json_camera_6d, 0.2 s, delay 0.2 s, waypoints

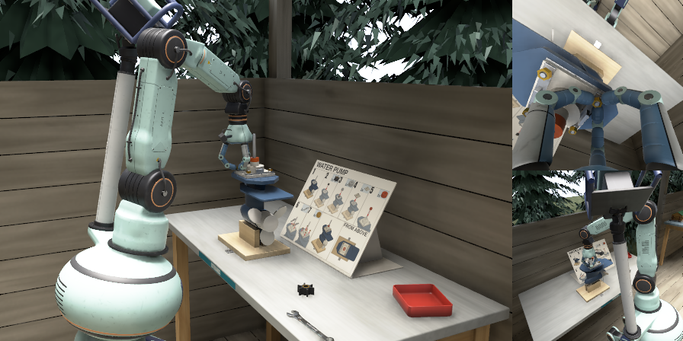R -57 -3 1711, 1 98 19, -50 -16 85, 13, tips 0 -14 133, 13 8 133, -12 7 133. Base. Camera 1313, 0 -98 -20
{"arm": {"position": [-0.057, -0.003, 1.711], "rotation": [-0.865, 0.104, -0.490, -0.501, -0.161, 0.850], "gripper": 0.013, "thumb": [0.000, -0.014, 0.133], "index": [0.013, 0.008, 0.133], "middle": [-0.012, 0.007, 0.133]}, "base": [0.000, 0.000, 0.000]}

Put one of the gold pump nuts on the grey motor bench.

{"arm": {"position": [-0.056, -0.004, 1.712], "rotation": [-0.871, 0.098, -0.481, -0.491, -0.165, 0.856], "gripper": 0.000, "thumb": [0.000, -0.010, 0.131], "index": [0.008, 0.005, 0.130], "middle": [-0.006, 0.003, 0.130]}, "base": [0.000, 0.000, 0.000]}
